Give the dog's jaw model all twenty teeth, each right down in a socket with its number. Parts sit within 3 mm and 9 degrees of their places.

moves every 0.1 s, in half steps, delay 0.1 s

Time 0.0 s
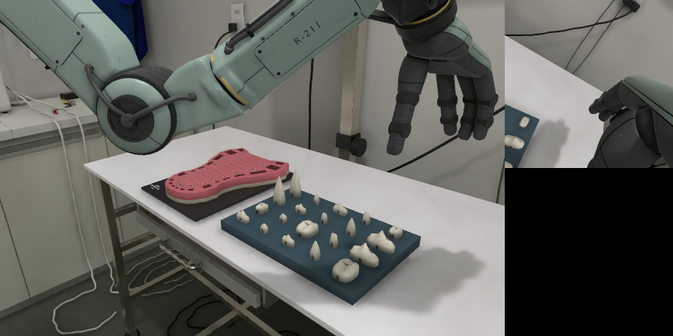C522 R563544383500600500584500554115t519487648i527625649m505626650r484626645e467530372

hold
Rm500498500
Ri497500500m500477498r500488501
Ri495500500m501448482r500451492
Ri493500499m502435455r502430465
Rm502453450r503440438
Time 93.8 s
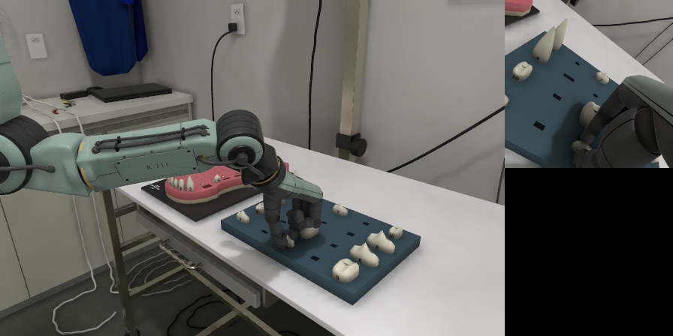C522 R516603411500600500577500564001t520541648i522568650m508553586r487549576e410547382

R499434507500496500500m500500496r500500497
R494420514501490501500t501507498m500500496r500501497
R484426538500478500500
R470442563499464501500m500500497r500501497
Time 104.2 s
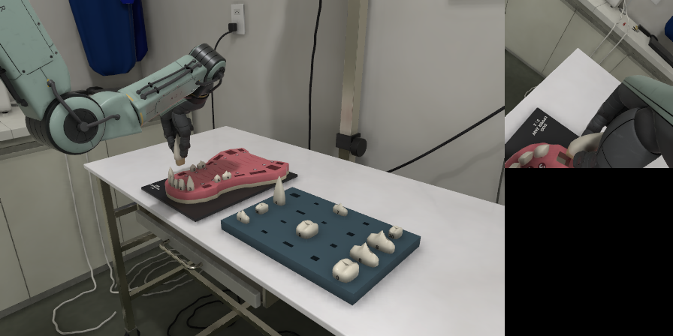C522 R449585492500600500430500571006t519538649i521572650m508554576r487551568e422542407

R500514500499498501500m500499503r500499503
R500528500
R501532501
R500530500
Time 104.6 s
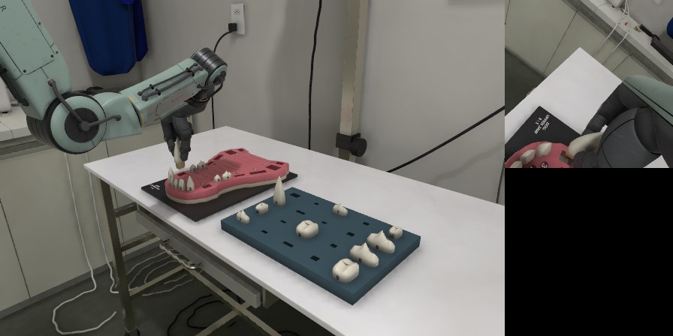C522 R449589492500600500429500571006t519538648i522573650m508553580r487550571e422542408

R500526500
R500522500
R500518500
R500514500t501503499i500496499m500500501
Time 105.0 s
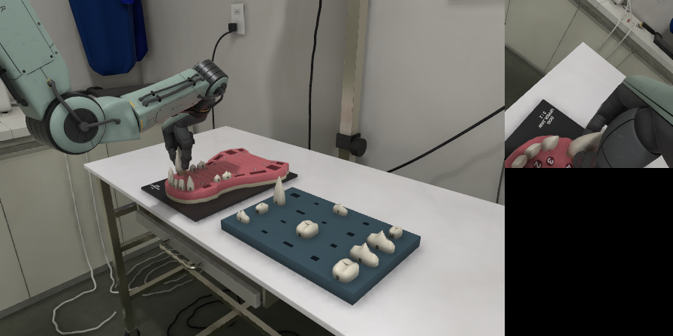C522 R449595492500600499429500571006t519538648i522573650m508553580r487550571e422542407

R500510500t500501500i500499500m500500501
Rt500499500i500501500m500500499
Rm500500499
Rt500499500i500501500
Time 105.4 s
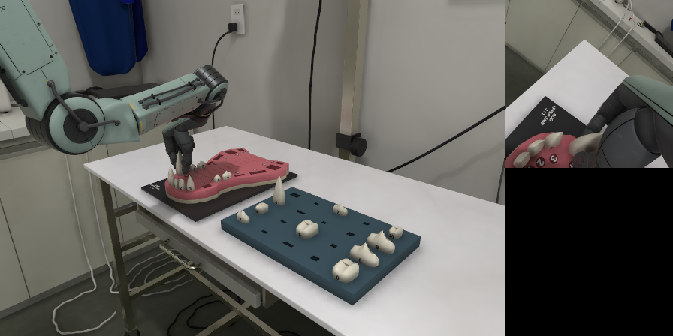C522 R449597492500600500429500571007t519537649i521573651m508553580r487550571e421542407

Rt500499500i500501500
Rt500497500i500503500
Rt500495500i499507500m500500503r500499502
Rm500500506r500499505
Rt500498500i499504500m500500506r500499506
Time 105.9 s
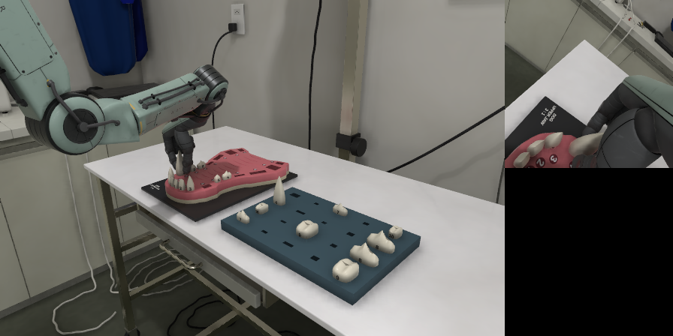C522 R449597492500600500429500571014t519533649i521578650m508552581r487550572e421542407

R500496500m500500506r500499505
R500478500m500500503r500499504
R500454500m500500503
R501430499
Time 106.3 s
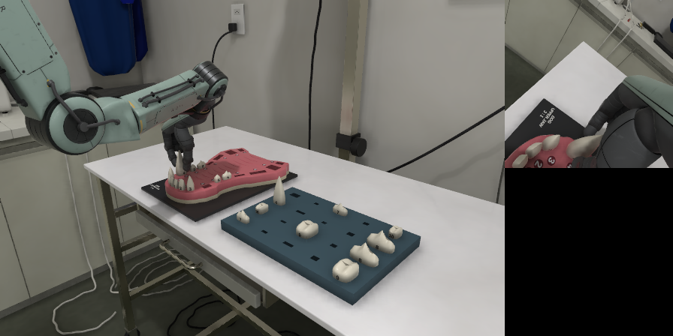C522 R449594492500600500429500571016t519531649i521581651m508552588r487548579e421542407

R504420496500502500500t500499500i499501499
R521436488500516500500
R543460478500530500500
R563480464500544500500
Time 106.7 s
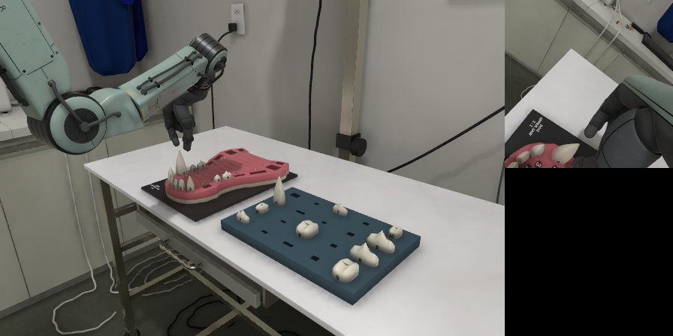C522 R452579490500600500435500576017t519531649i520581650m508552589r487548580e422542407

R574492456499554501500
R578498454500558500500
R580500456500558500500
R577502456500558500500
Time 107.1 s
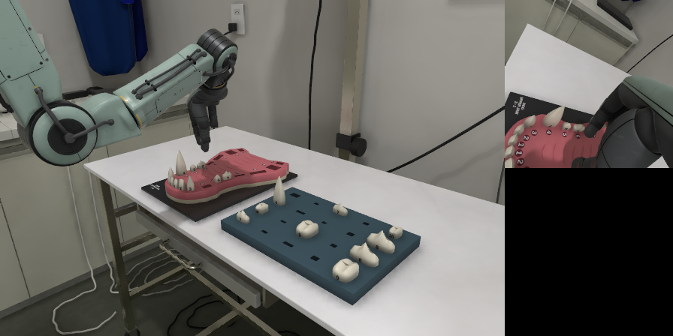C522 R468577481500600500471500596017t519530649i520582650m508552589r487548580e421544400

R578502454499558499500
R580502456499558499500
R580500456499558499500
R578500454500558497500
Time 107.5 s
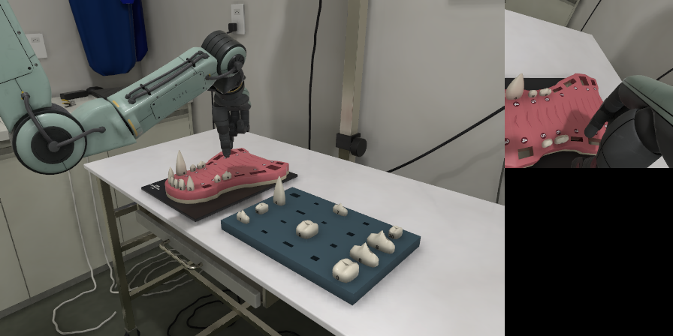C522 R486577471499600500514500599017t519530649i520582650m508552589r487548580e419545394

R578502454500558497500
R580502456499558499500
R578504457499558499500
R573514460497552497500
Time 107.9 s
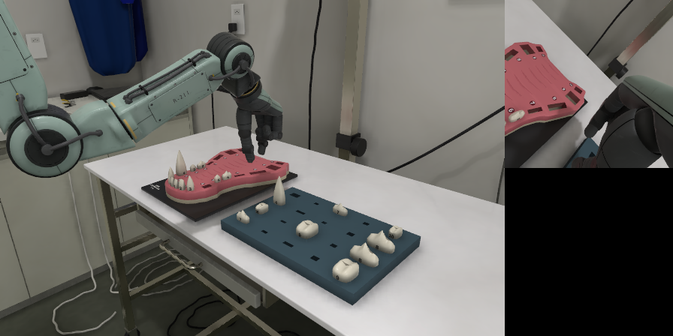C522 R503577461499600501555500583017t519530649i520582650m508552589r487548580e419545392

R561526465497544497500
R536534479500528497500
R514536492500512497500
R504524496499504499500
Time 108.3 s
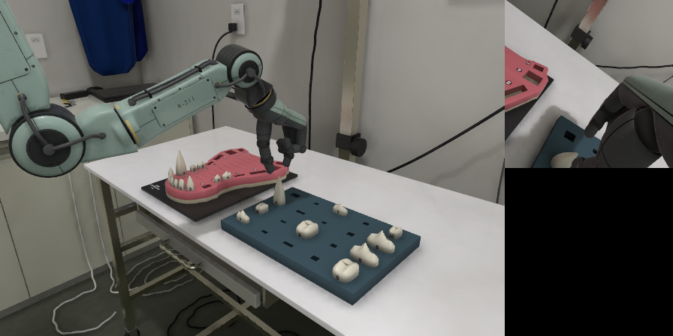C522 R514583455499600501576500565017t519530649i520582650m508552589r487548580e421545392

hold
hold
R500502503
R500514503
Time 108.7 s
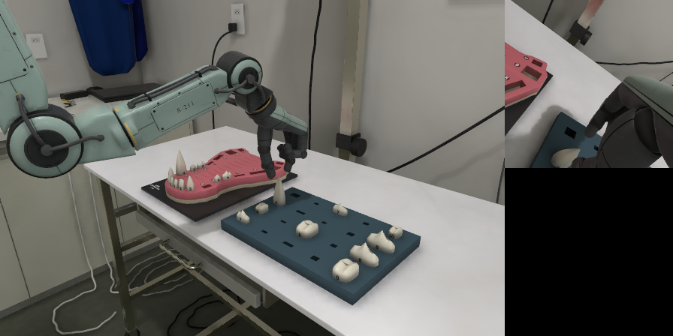C522 R514585455500600500576500565017t519530649i520582650m508552589r487548580e420545392

R499528501
R500538500
R500542500t501502500
R500544500t501501500
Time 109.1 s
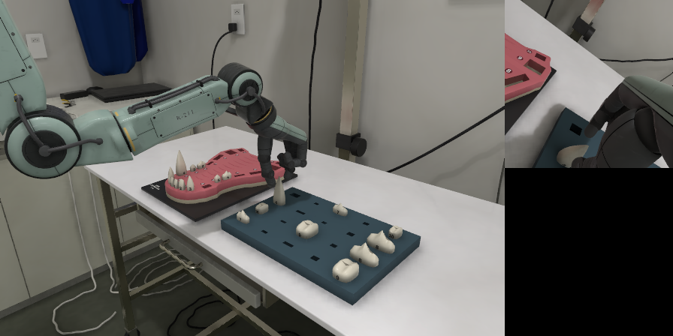C522 R514591455500600500576500565017t519530649i520582650m508552589r487548580e419545391

R500542500t501504499i501497499m500500499r500500499
R500536500t500501500i500500501m500500501r500501500
R500530500t500504500i500498501
R500516500i500498501r500500501
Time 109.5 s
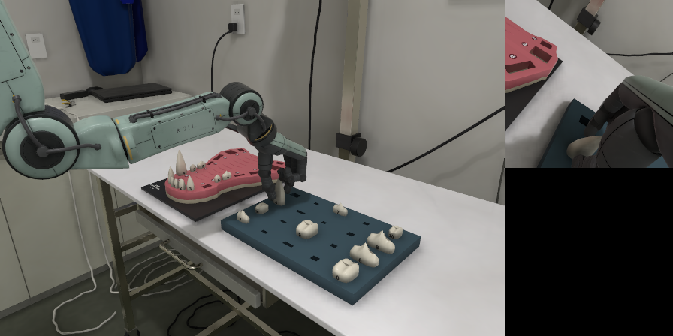C522 R514600455500600500576500565014t520533648i520581650m508552589r487548579e419546391

Rt500504500i501494500
Rt500504500i501494500
Ri501494500
Rt499504500i500494500
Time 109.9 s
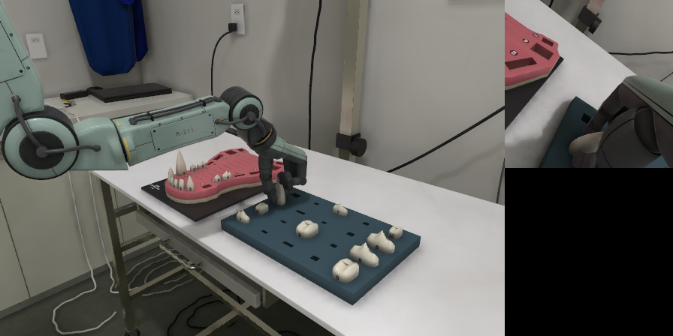C522 R514601455500600500576500565007t520537649i521575650m508552590r487548580e419546391

R500500500t500498500i500496500
Rt500503499i500496498m500500499r500500499
Rt501508498i501493497m500500496r500500497
R500498500t501512497i501491497r500500496
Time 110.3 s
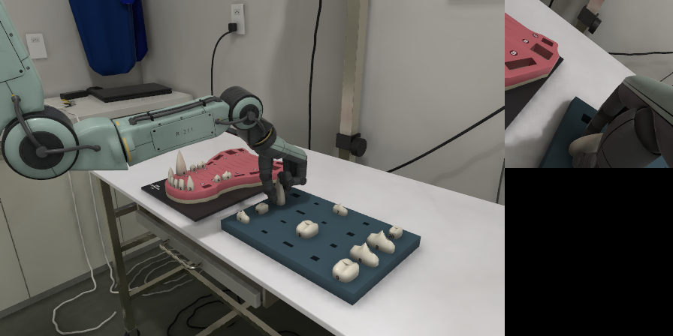C522 R514601455500600500576500565007t520537649i521572650m508552590r487548580e419546391

R500480500m500500496
R500458500m500500496r500500496
R496436501500496500500i502490497m500500496
R487420504500490500500m500500496r500500497
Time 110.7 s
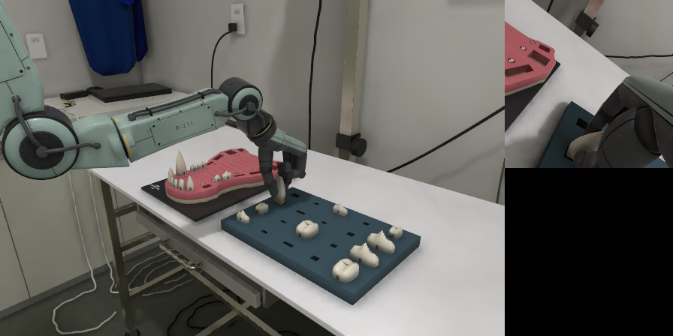C522 R514593455500600500576499565005t520539648i521572650m508553583r487548574e419546391

R473428510499474501500m500500496r500501497
R457446516499460501500
R449464519500450500500m500500496r500501497
R442476521501446501500
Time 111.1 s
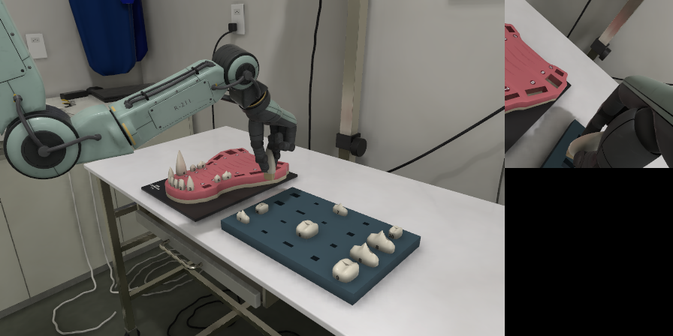C522 R507581458501600500560500580005t520539648i522572650m509553580r487549571e419546391

R439486521500444503500m500501497r500501497
R440492522500442503500
R440496522500442503500
R440500522500444503500r499502499
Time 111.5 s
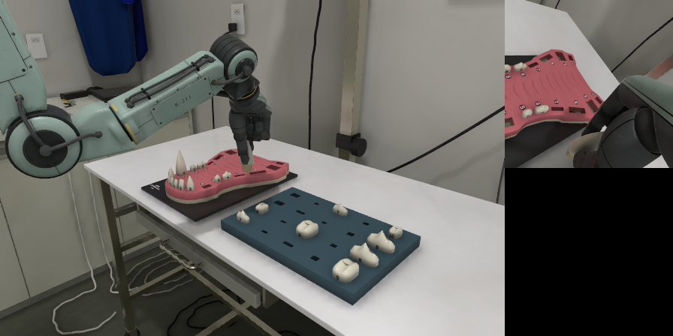C522 R494578462501600500522500598005t520539648i522572650m509554576r487550568e420545392

R440500522501444501500
R440500522501444501500
R440502522499442501500
R440506522499444501500
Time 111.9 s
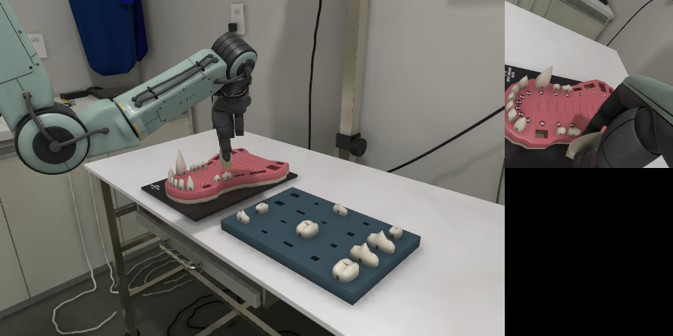C522 R481578467501600500480500598005t520539648i522572650m509554576r486552567e421545394

R445512521500448503500
R452520516500456503500
R469528511501470501500
R486532505501486501500
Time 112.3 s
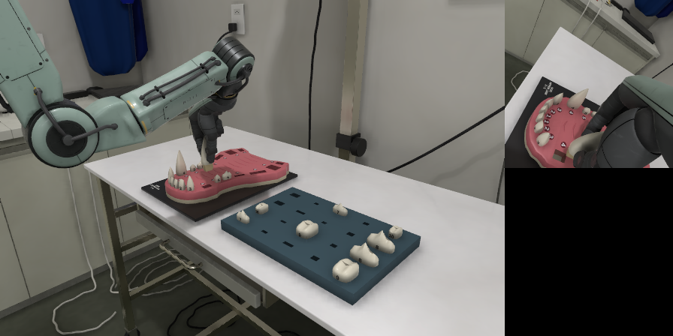C522 R470582471501600500447501585005t520539648i522572650m509554576r486552567e423544398

R496520501
R500506500
R500500500500500500500
hold
R500502500
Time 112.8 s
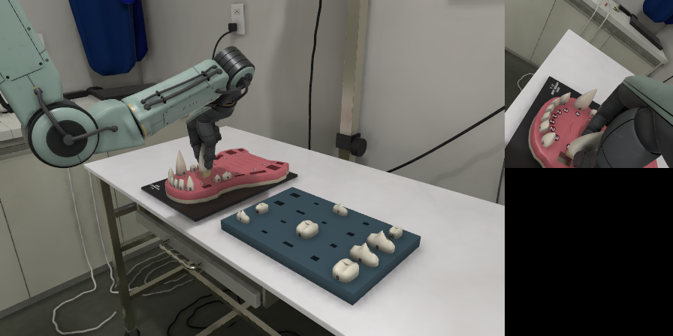C522 R469585471500600500444500583005t520539648i522572650m509554576r486552567e423544398

R501514501
R500526503500502500500
R499532501
R500530500500502500500
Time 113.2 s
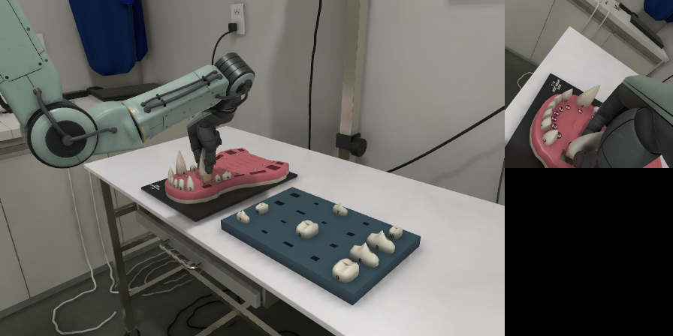C522 R469590472500600500444500583005t520539648i522572650m509554576r486552567e422544398

R500526500
R500522500t502510497i501491497
R500520500
R500516500t502507498i501493498
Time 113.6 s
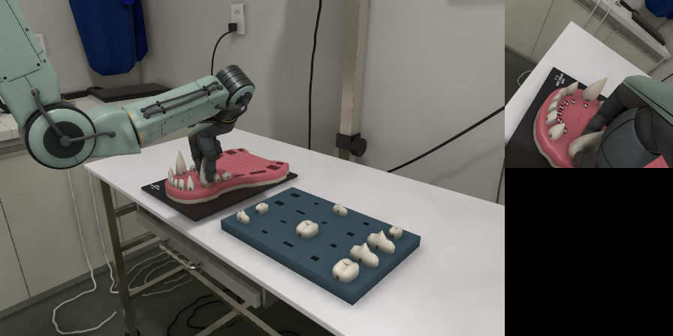C522 R469595472500600500445500583005t520539648i522572650m509554576r486552567e422544397

R499510499t500502500i500498500
Rt499500500i501500500
R500500500t499499500i500501500
Rt500499500
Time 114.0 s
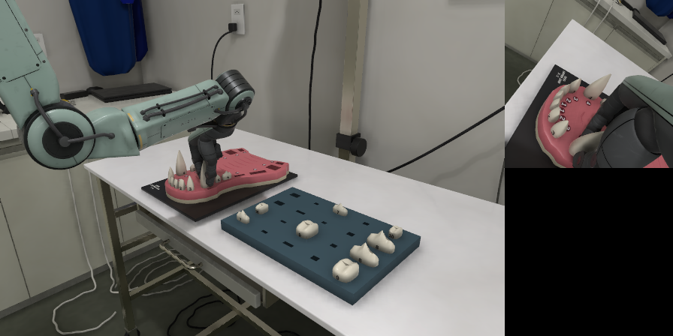C522 R469597472500600500445500583007t520537649i522573651m509554576r486552567e422544397

Rt500499500
Rt500497500i499503500
R500500500t500494500i499506500m500500502r500498503
Rt500495500m500497505r501497507
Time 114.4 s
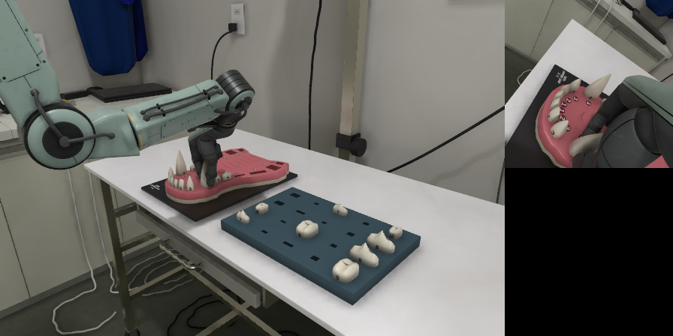C522 R469597472500600500445500583010t519535649i521575650m509554576r486552567e422544397

Rt500498500m500499508r501497508
R500494500m500500505r500498508
R500478500m500500503
R500456500m499500503r500500503
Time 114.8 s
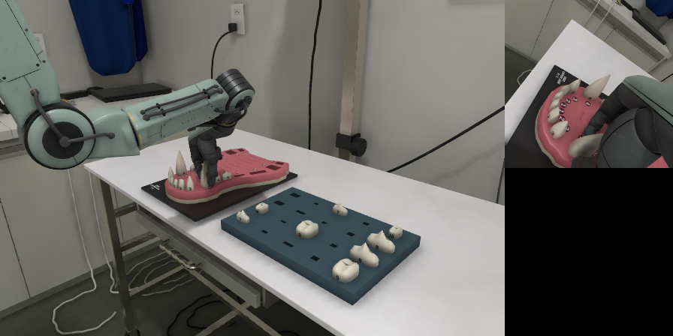C522 R469596472500600500445500583015t519532649i521580650m509552583r486548577e422544397

R500432500r500500502
R506422497500502500500t500501500i500499500m500500503
R523436492500512500500t500502500m500500503r500500501
R545458484499524501500
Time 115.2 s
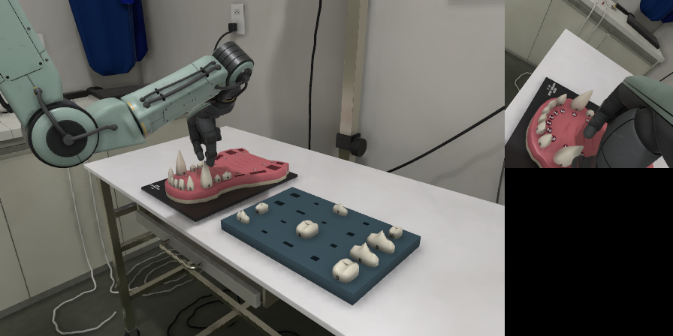C522 R470581471501600500446500584015t519532649i521580651m508552586r486548579e423544398

R572478471500538503500t500501500m500501502
R594490464501548501500m500501502
R601498460500554500500
R604500460499556499500
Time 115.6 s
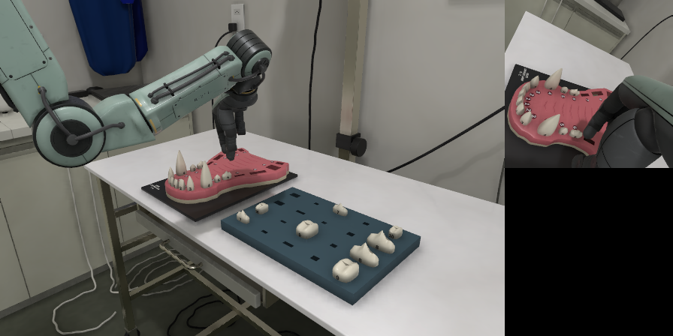C522 R487577465499600501474499597013t519534649i521579651m508553589r486548580e427543397

R604502460499556499500
R604502460499556499500
R604500460500556497500
R605500459500556497500
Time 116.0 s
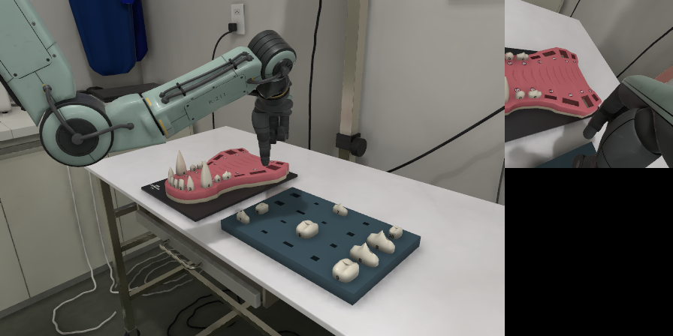C522 R509577456499600500517500599013t519534649i521579651m508553590r486548580e432542394

R604504460499556499500
R604512460497554497500
R604522460499554496500
R597534464500552497500
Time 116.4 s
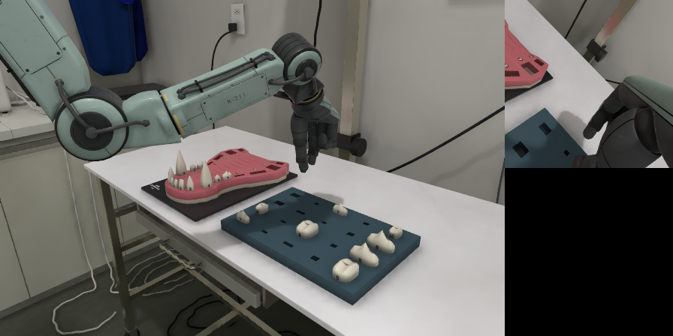C522 R532579447499600500555501583013t519534649i521579651m508553590r486548580e439539394

R575550471500542497500
R551558481499528496500
R526554489497514497500
R509538497497506497500
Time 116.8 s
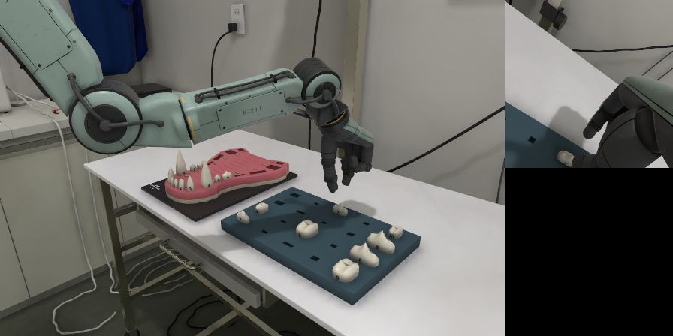C522 R547589441499600500576501565013t519534649i521579651m508553590r486548580e445537394

R500520500500502497500
R499508501
hold
hold
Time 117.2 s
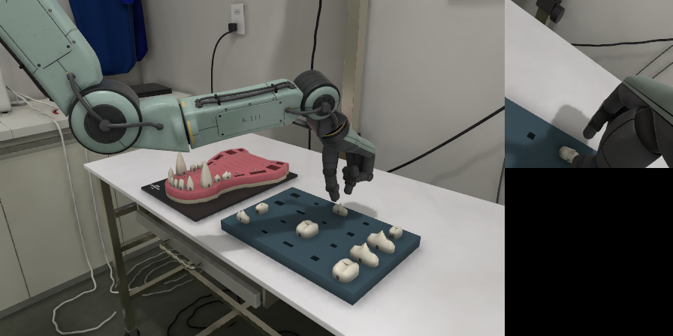C522 R547593441500600500577500564013t519534649i521579651m508553590r486548580e445537394

R500510500
R500524503t500501500i500497500
R500532503t500502500i500496499
R500536500t501505499i501493498m500500497r500500498
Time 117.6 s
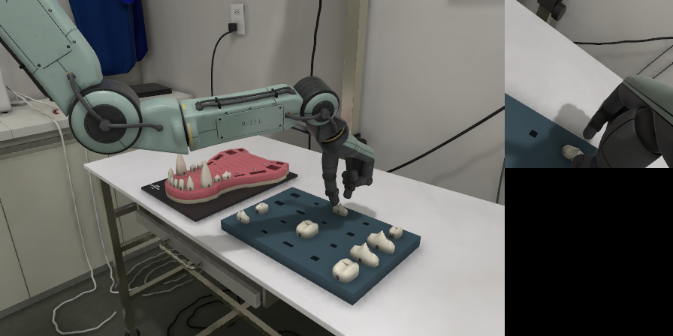C522 R547597441500600500577500564012t519534649i521578651m508553590r486548580e445537394

R500532500t500502500i500497500m499500500r501500500
R500524500t500504500i500497500m500500501r500500501
R500512500i500498501r500500501
Rt500504500i501496500
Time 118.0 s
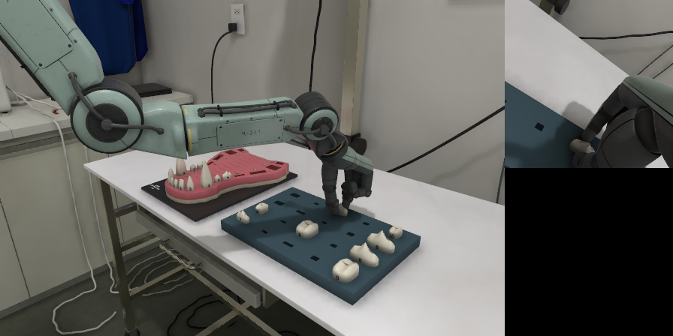C522 R547603442500600500577500564006t520538649i521573650m508553590r487548580e445537394

Rt500504500i501496500
Rt500504500i501495500
Rt500502499i500497499m500500499
Rt500505498i500494498m500499496r500500497
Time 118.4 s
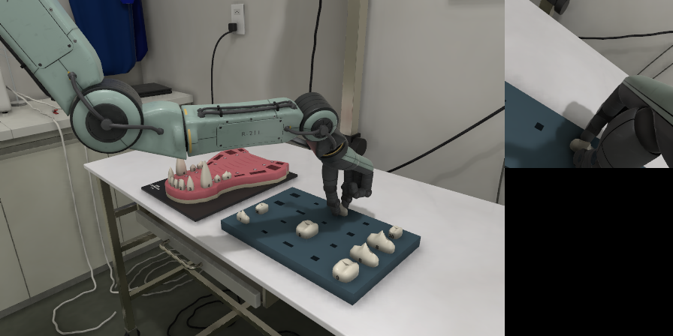C522 R548603442500600500577500564002t520540649i522571651m508553590r487548580e445537394

R499500499t500506498r500500496
R500482500t500508498i501493498m500500496
R500458500m500500496r500500496
R496432504500498500500m500500496
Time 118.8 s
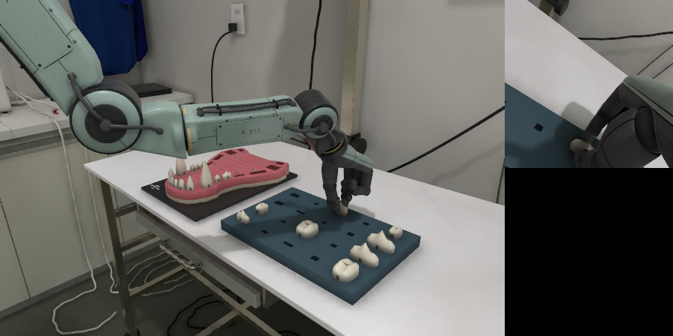C522 R547599441500600500577500564001t519541648i521570650m508552585r487548575e445537394

R489420511500492500500m500500496r500500497
R469426528499480501500m500500496r500501497
R444442546499466501500
R423462561500454500500m500501497r500501497
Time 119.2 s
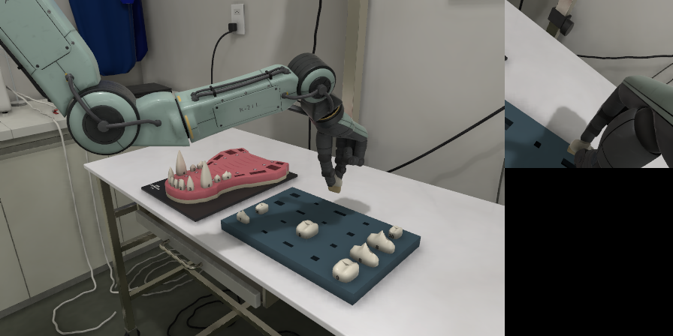C522 R542584446500600500569500572001t519541648i521570650m508552580r487549572e444537395

R409476573501446501500
R404488577500442503500t501507498r500501498
R403496578500442503500
R403500578500442503500
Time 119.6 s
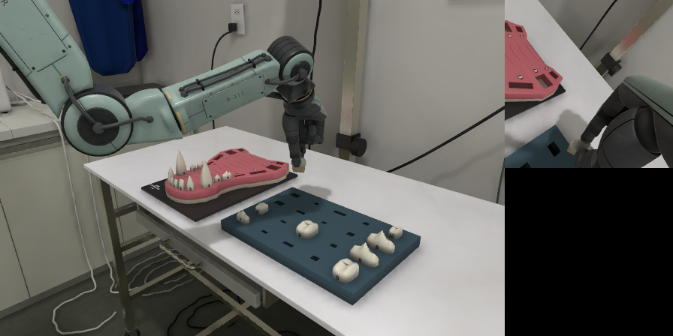C522 R523580461501600499536500593002t519541648i521570650m508554578r487550569e439539397

R403502578501440501500
R404500577501442501500
R406502575500444503500
R414512567500448503500
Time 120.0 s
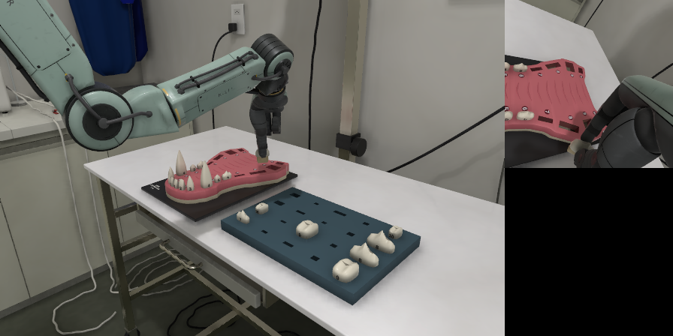C522 R502580478501600499493501600002t519541648i521570650m508554578r487550569e437539403

R431522556503458503500
R459530535503474503500
R481534515501488501500
R494522503
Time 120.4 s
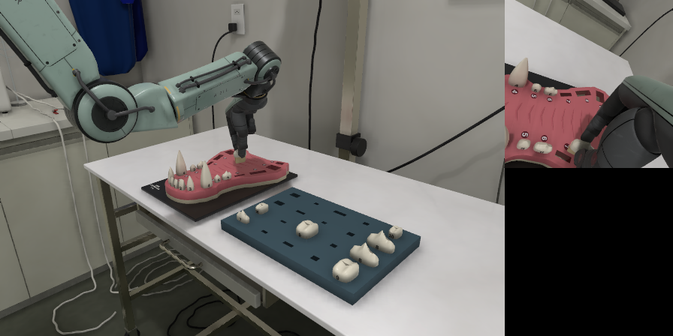C522 R489586488500600500467501594002t519541648i521570650m508554578r487550569e436537409

hold
hold
hold
R499514501
R500528503500502500500
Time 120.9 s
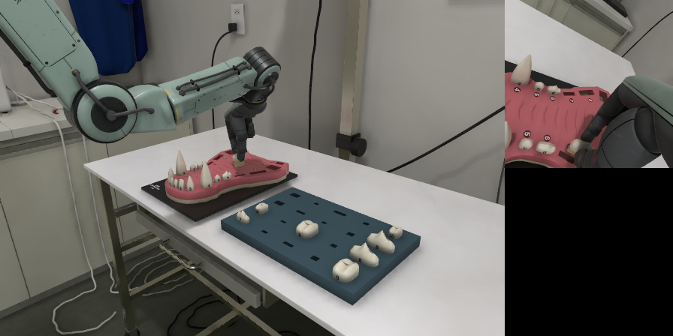C522 R489587488500600500466500594002t519541648i521570650m508554578r487550569e436538408

R499532501
R499530501
R499526501500500500500
R500522500
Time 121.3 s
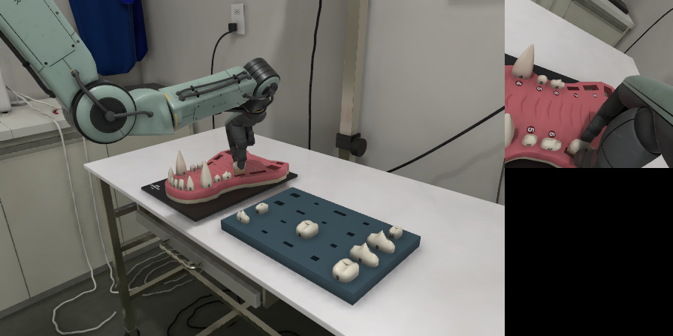C522 R489593488500600500467500594002t519541648i521570650m508554578r487550569e436538408

R500518500
R500514500t502505499i501495499
R500508500t500502500i500498500
R500504500t500499500i500501500
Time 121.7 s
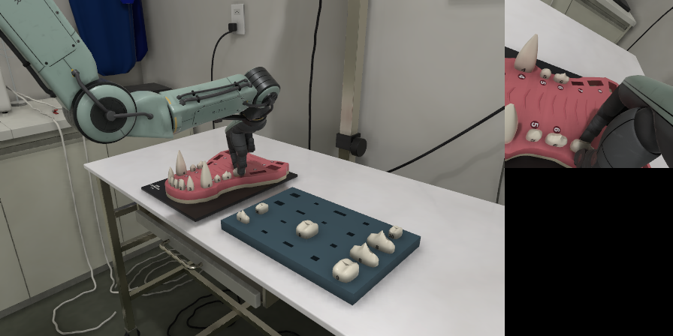C522 R489598488500600500467500594002t520541648i521570650m508554578r487550569e436538408

hold
Rt500499499i500501499
Rt500499500i500501500
Rt500497500i500503500
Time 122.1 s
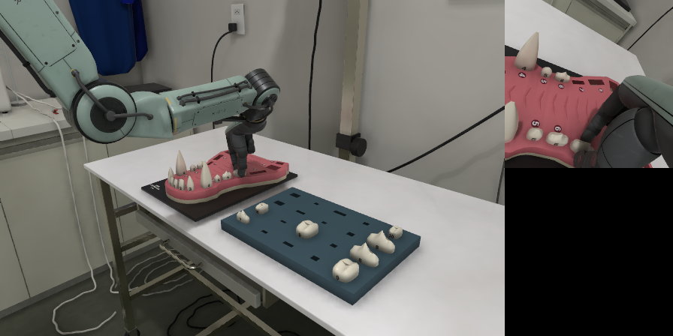C522 R489598488500600500467500594005t519539648i521572650m508553578r487550569e436538408

Rt500496500i499506500m500500502r500499503
Ri499505500m500498505r500499506
Rm500498506r500498507
R500490500m500500503r500499507
R500472500m500500503
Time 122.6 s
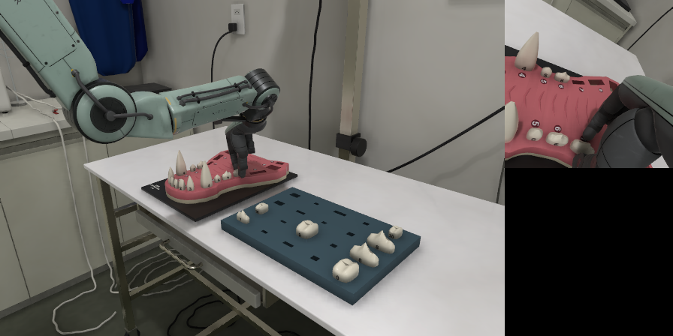C522 R489598488500600500467500594010t519535648i521577650m508552583r487549574e436538408

R502456490500506500500m500500503r500500503
R502450473500518500500m500500503
R502458451500532500500m500500503r500500501
R505474428500546500500m500500503
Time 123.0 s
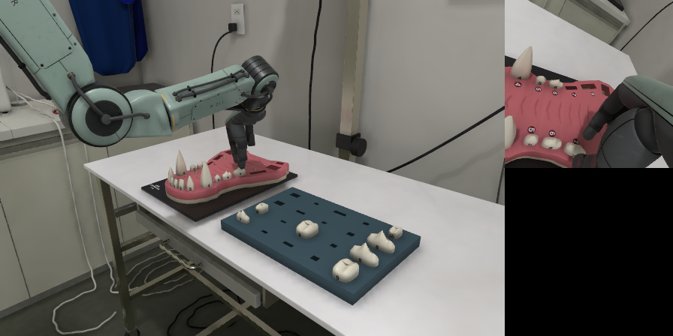C522 R489590486500600500473500596010t519535648i521577650m508552586r487548579e434539406

R507488415500554500500
R508496411499558501500m499501502
R508500411499560501500t500499501i500501500
R508502411500558500500
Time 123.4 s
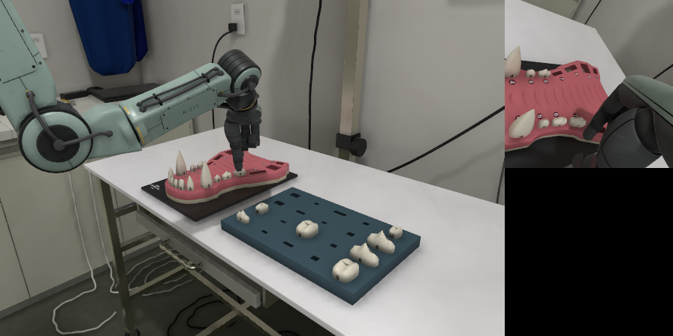C522 R490586468500600500512500599011t519535648i521577650m508552589r487548580e420545393

R507502410499558499500t500499500
R507502410499558499500
R507506415499556499500
R507516424497552500500
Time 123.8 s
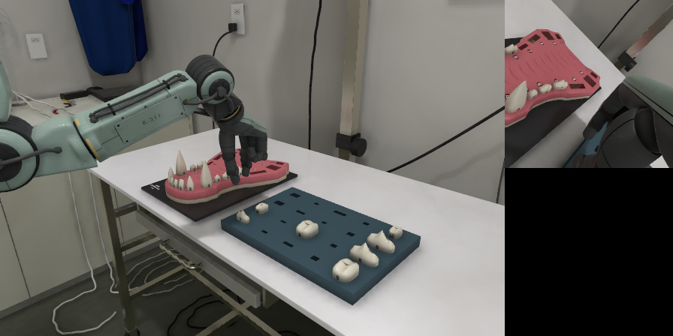C522 R492586449500600501553500585012t519534649i521578650m508552590r487548580e405547383

R506526441497540500500
R505534465499524499500
R502532484499510499500
R500518494
